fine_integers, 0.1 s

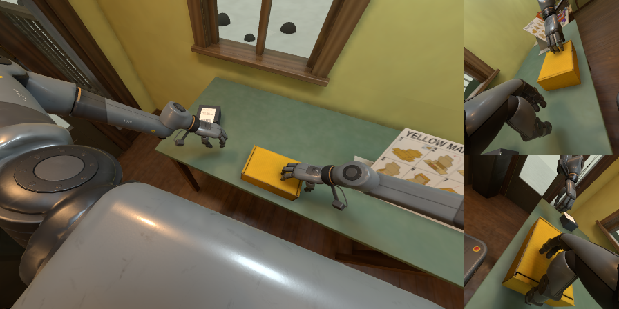R 399 -136 91, 3 1 -100, 20 98 1, 80, tips 17 -2 124, 28 94 125, 6 95 124, -17 95 121. L 436 227 117, 5 -8 -100, -49 87 -9, 30, tips 16 -24 123, 26 -70 125, 6 -70 124, -15 -70 121. Base. Head 21 60. Camera 112 24 686, 46 18 -87, 36 -93 0
39916,-13598,9121,3167,30912,137,7995,1654,-179,12356,2787,9391,12499,560,9541,12418,-1691,9512,12132,43611,22653,11663,-7890,30110,-1328,3010,1634,-2371,12336,2564,-7017,12455,560,-7046,12408,-1467,-7027,12094,0,0,0,3682,10498

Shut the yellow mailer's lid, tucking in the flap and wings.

40018,-13566,8709,3188,30919,71,7999,1668,-173,12360,2786,9476,12499,560,9496,12446,-1702,9530,12130,43646,22650,11639,-7891,30113,-1326,2994,1672,-2309,12326,2557,-7040,12441,560,-6980,12431,-1491,-6995,12091,18,0,-3,3677,10497
